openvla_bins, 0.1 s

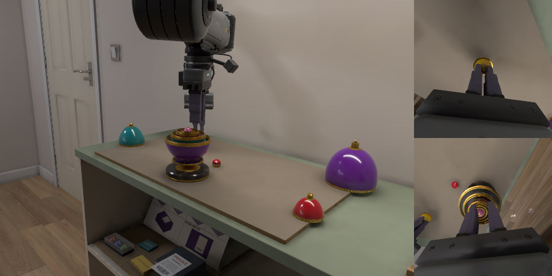R -25 -54 824, -3 96 26, -24 25 -94, 24. L -28 -30 1092, -2 97 26, 100 4 -6, 11. Base. Camera 335, 2 -97 -26

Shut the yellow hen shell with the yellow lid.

142 136 119 128 128 128 54 127 123 111 128 128 128 24 128 128 128
